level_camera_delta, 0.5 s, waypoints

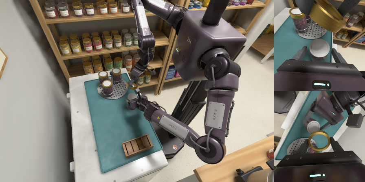R 14 656 594, -33 90 -30, -40 -42 -82, 73. L 25 761 562, -34 63 70, 89 -1 45, 88. Base. Camera 1729, 5 77 64, 100 -7 0

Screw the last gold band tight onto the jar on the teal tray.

R508568480528494473491 L496538506533500518500 B500500500
